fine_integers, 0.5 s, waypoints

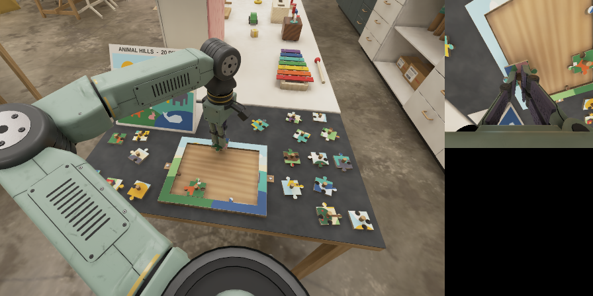R 663 81 74, 1 0 -100, -92 39 -1, 8. Base. Camera 233 11 529, 65 10 -75, 15 -99 0
66285,8142,7362,-17309,26128,-62,798,0,0,0

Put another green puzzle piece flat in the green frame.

58312,7937,7335,-5907,30877,-43,17,-25,-16,0
